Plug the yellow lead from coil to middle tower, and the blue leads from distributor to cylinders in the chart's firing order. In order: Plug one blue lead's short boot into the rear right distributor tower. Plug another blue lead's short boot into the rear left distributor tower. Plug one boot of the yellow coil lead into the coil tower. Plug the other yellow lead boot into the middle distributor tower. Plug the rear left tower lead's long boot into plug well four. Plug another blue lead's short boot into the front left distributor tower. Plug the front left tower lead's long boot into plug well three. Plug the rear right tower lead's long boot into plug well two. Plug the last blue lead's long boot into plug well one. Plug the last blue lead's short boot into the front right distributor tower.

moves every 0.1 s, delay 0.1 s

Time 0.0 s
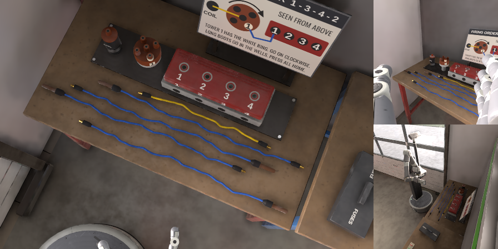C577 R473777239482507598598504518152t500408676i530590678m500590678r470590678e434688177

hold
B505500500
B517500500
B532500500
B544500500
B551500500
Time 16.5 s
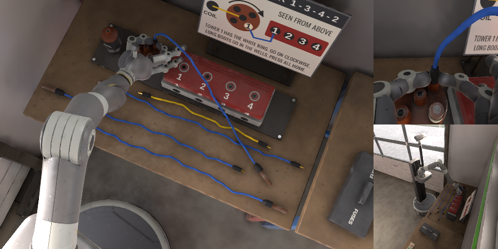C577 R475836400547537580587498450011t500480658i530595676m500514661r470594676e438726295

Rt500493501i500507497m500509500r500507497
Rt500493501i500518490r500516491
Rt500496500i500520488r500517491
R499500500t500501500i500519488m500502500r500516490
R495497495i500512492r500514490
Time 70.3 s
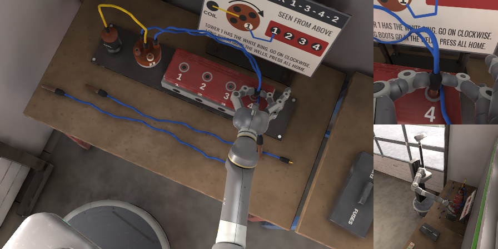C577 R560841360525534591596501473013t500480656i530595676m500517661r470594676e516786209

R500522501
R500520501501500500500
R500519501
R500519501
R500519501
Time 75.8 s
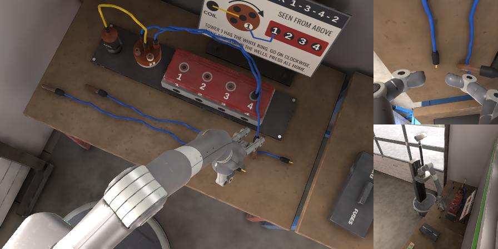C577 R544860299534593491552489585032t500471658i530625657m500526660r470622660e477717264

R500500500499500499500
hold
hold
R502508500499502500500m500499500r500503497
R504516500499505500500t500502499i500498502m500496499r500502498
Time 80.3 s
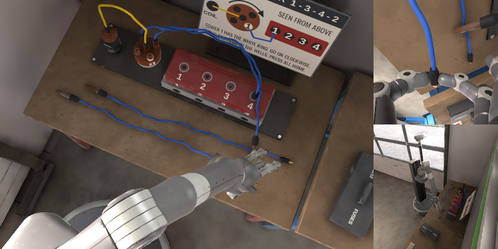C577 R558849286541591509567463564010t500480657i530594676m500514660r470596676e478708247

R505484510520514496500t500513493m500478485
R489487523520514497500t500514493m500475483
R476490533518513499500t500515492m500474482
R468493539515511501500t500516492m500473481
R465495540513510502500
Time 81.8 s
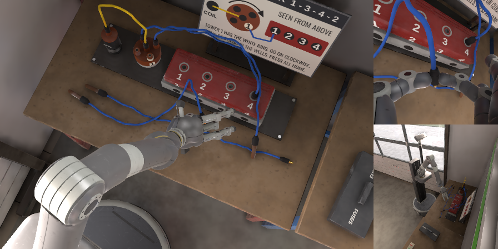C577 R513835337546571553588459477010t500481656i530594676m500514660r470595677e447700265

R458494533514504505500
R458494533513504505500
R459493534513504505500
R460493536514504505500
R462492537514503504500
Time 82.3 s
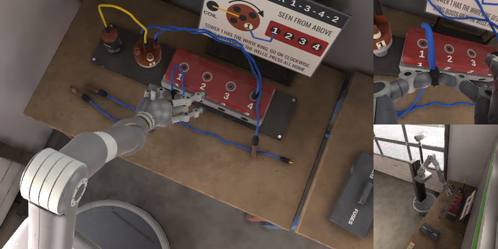C577 R489831355545561565589477461010t500481656i530594676m500514660r470595677e439701270

R464492539514503503500
R467492542515503503500
R469492544515503502500e486516523
R472492545514503502500m500473482
R475494542513504503500t500515493
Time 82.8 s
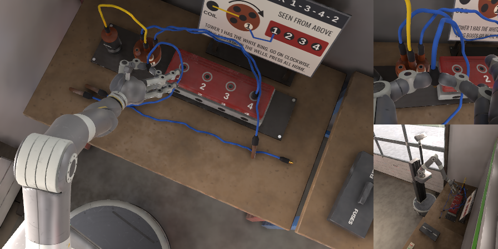C577 R469827377545545577587496451009t500481656i530594676m500514660r470595677e432707280

R479498538512505503500t500515492m500472481
R486504526508504502500
R493511513504502501500m500472480
R499509504
Rm500473481
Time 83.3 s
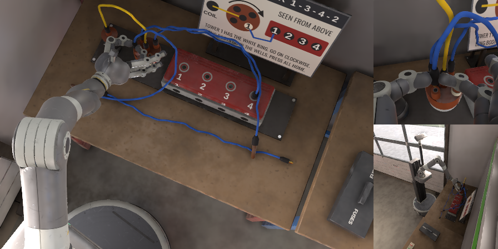C577 R459827394549534580583510445009t500481657i530594676m500514661r470595677e427717290

Rt500513493m500475483r500499500
Rt500510495i500497501m500480487r500497501
Rt500506497i500496502m500485491r500496501
R500503498501500498500i500499501r500499500
R499506497501500495500i500501500r500501500
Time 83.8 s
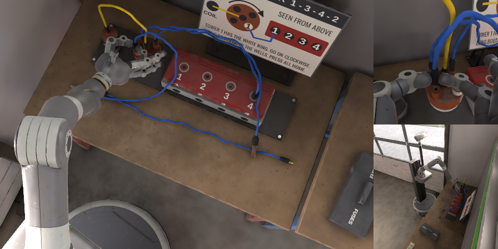C577 R459828394549534580583510445010t500481657i530592677m500514661r470592677e427718291

R499507498
R500506501500500498500
R502505502t500507497i500502499m500486492r500501499
R501506502
R501506501
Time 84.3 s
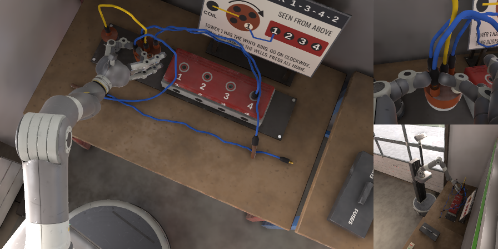C577 R459832394551531580583506445010t500481657i530593677m500514661r470593677e426723295

R500506500
R500506500t500508497m500485491r500501500
Rt500510495m500482489
Rt500512494m500479487
Rt500513493m500477485
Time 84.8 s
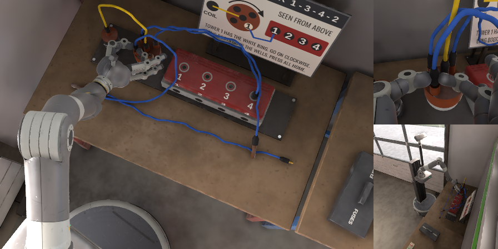C577 R459834394551531581583506445010t500481657i530594677m500514660r470595676e426724295

Rt500514493m500474483
hold
Rt500515492m500473482
R500503500t500516491m500472480
R500508500
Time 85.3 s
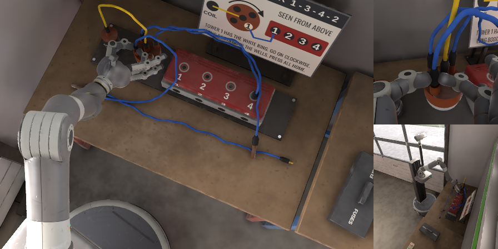C577 R459834394551531580583506445009t500481657i530594677m500514661r470595676e427724296

R500513500
R500516500
R500517500
R500515499m500473481
R500514499
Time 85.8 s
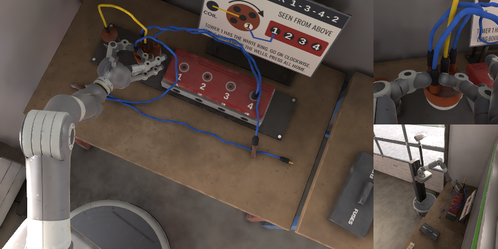C577 R459836394551529581583506445009t500481657i530594677m500514660r470595676e427726297

R500510499
R500506499
R500502499
R500499499
hold
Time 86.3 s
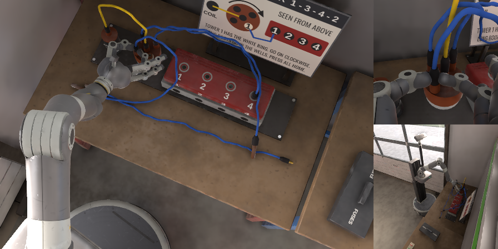C577 R459836394551531580583506445009t500481657i530594677m500514660r470595676e427725296

R500499500m500473481
Rt500512494i500498501m500478486r500498501
Rt500509496i500495502m500483490r500495502
Rt500507497i500497501m500486492r500496501
R500499500i500499500r500499500
Ri500502499r500502499
Ri500503499r500503499
Rt500509495i500503499m500483489r500503499
Rt500511494m500480487
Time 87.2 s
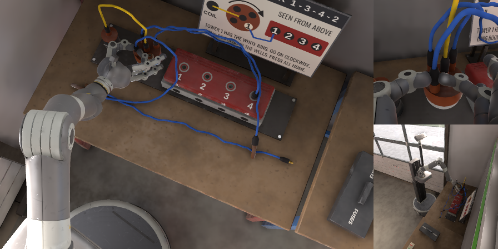C577 R459836394551531580583506445009t500481657i530594677m500514661r470594677e427725296

Rt500513493m500478485
Rt500515492m500474483
R500498500t500516491m500473481
hold
R501497500
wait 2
R500502500t500512493m500478486
R500504500t500504498m500492496
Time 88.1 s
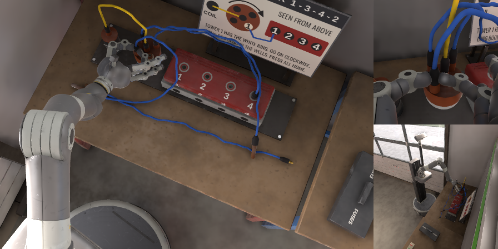C577 R459836394551531580583506445009t500481657i530594677m500514661r470594677e427725296

R500502500t500499500m500501500
R500499500t500498500m500502500
Rt500497500m500503500
R501499500t500496500m500503500
Rt500492501i500515492m500508499r500515492
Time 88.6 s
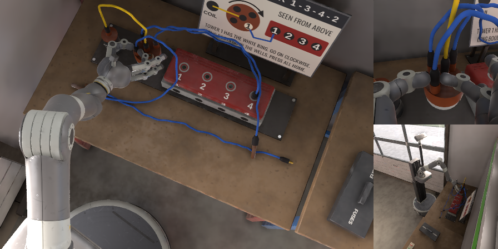C577 R459835394551530581583506445016t500478657i530594677m500517661r470594677e427725296

Rt500494501i500517491m500507499r500517491
Rt500498500i500520488m500504499r500517490
Rt500501500i500516489m500501500r500516489
R499501499i500513490r500514490
Ri500508493r500510492
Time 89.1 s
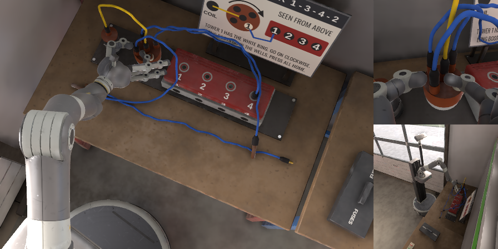C577 R459835394551531580583506445026t500474657i530620661m500523660r470620661e427725296

hold
Ri500502498r500502498
Ri500502499r500503497
hold
R497500496
R491498490r500504496
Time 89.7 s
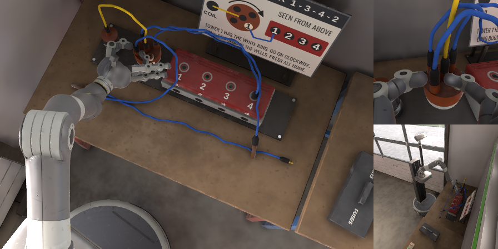C577 R459835394551531580583506445026t500474658i530625657m500523660r470622660e427725296

R486496487500500501500
R486496487500500503500
R488497490500500508500
R490498492499501514500r500503497
R489501493496503519500
